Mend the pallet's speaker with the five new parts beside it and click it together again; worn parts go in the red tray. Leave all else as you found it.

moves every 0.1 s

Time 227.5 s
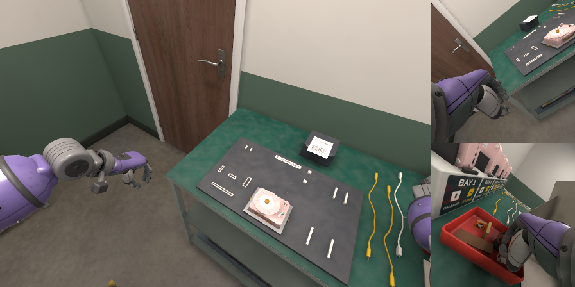C545 R672650295515598490582481445000t518537607i519552608m507544565r490542558e596583260 L444622332500600499443500418012t515467624i524439625m507440626r490460566e386565253 E505545

Rt500499500i500501500r500500501
Rt500498500i500502500
Rt500497500i499503500
Rt500497500i499503500
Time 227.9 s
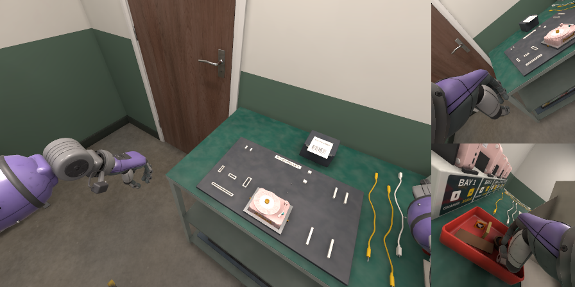C545 R672650295515598490582481445000t518535607i519553608m507544565r490542559e596583260 L444622332500600499443500418012t515467624i524439625m507440626r490460566e386565253 E505545

Rt500494500i499509500m500500502r500499502
Rt500497500i499507500r500499504
Rm499500506r500499505
Rm499500506r500499505
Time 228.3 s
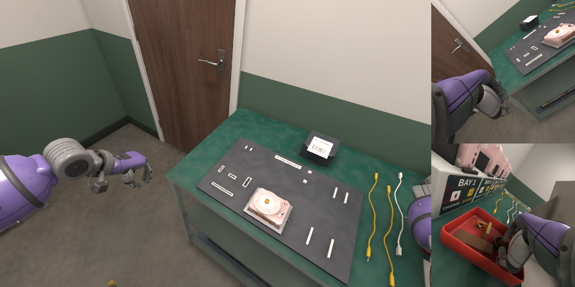C545 R672650295515598490582482445006t518532607i518561608m506544570r490540563e596583260 L444622332500600499443500418012t515467624i524439625m507440626r490460566e386565253 E505545

Rt500500499m500500506
Rm500500502r500500502
Rm500500502
hold
R499494501t499499500
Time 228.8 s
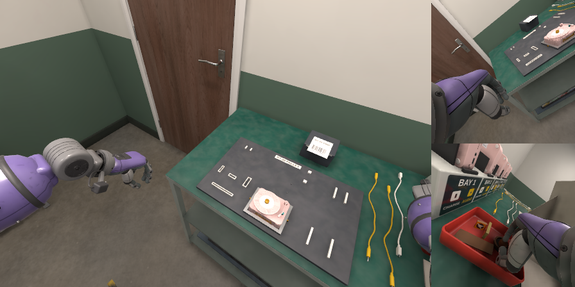C545 R672650295515598490582482445006t518532606i518562608m506543574r490540566e596583260 L444622332500600499443500418012t515467624i524439625m507440626r490460566e386565253 E505545

R496479503
R489464507t500500501
R477455513
R465452520499499500500
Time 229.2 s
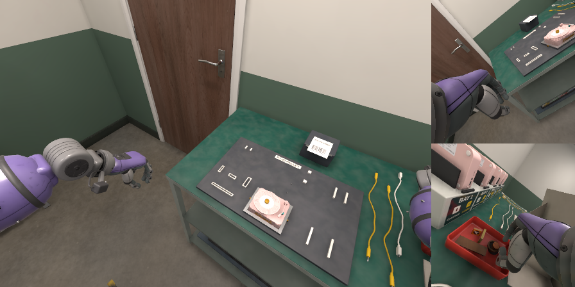C545 R667638298516598490582481445006t517532607i518562608m506543574r490540566e595587256 L444622332500600499443500418012t515467624i524439625m507440626r490460566e386565253 E505545

R455455524499496499500
R451461524499491498500
R451470520498485497500
R455477517498482497500
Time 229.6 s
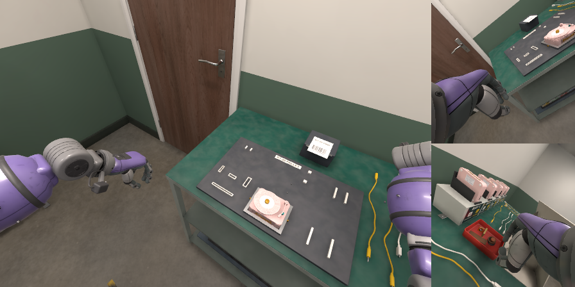C545 R647620308521597491588477459006t518532607i518562608m506543574r490540566e589593254 L444622332500600499443499418012t515467624i524439625m507440626r490460566e386565253 E505545

R462483513498484498500
R473489510498488498500e497505493
R487495505499494499500
hold
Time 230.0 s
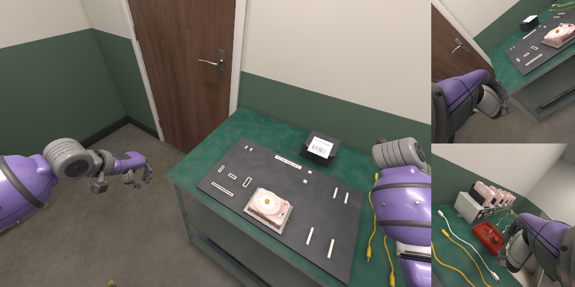C545 R637616311524597493593475472006t518532607i518562608m506543574r490540566e587595250 L444622332500600499443499418012t515467624i524439625m507440626r490460566e386564253 E505545

hold
hold
hold
hold
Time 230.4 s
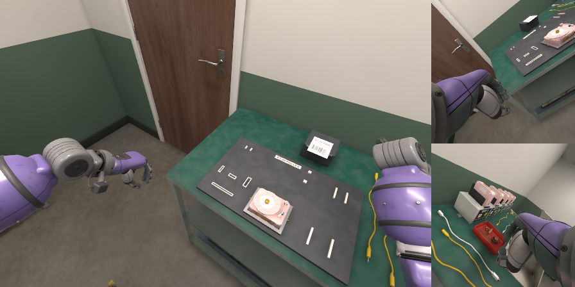C545 R637616311524597493593475472006t518532607i518562608m506543574r490540566e587595250 L444622332500600499443500418012t515467624i524439625m507440626r490460566e386564253 E505545

hold
hold
hold
hold
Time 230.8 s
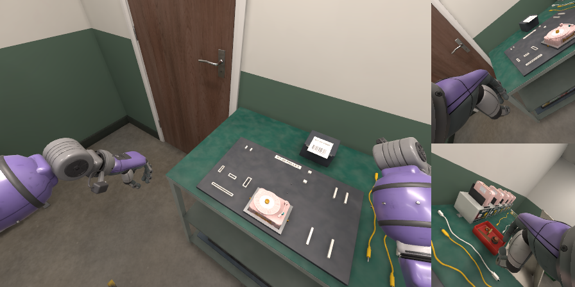C545 R637616311524597493593475472006t518532607i518562608m506543574r490540566e587595250 L444622332500600499443500418012t515467624i524439625m507440626r490460566e386564253 E505545

done
